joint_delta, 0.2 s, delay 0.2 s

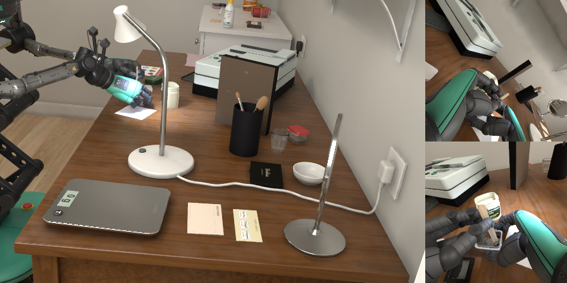R joints 27 25 -52 105 -1 -47 96, 509 46 19, 21 68 -70, 96 -28 2, 32, tips 15 21 124, 24 67 125, 7 68 125, -10 43 56, -22 42 51. L joints -5 23 -25 116 -41 -15 145, 494 50 98, 55 -83 -7, -83 -55 6, 0, tips 14 -42 124, 24 -53 125, 6 -54 125, -11 -43 56, -22 -42 51. Torso joints 220. Base. Camera 737 -1382 529, 1 91 -41, 100 3 9

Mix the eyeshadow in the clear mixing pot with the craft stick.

R500500500499499501500485t501521495i499490497m499490497r500499501l500500500 L500499510485477519513500t500484493i498507497m499508496r500500500l500500500 B500500500
